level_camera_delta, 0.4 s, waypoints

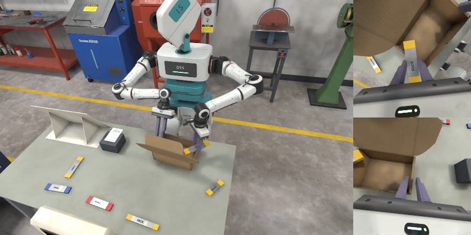R -167 958 914, -20 86 -48, -92 0 39, 26. L 49 948 802, -11 99 -4, -38 -1 92, 38. Base. Camera 1869, -5 67 74, 100 7 0

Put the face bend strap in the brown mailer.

R500500500500500500500 L410500510499573506490 B500500500
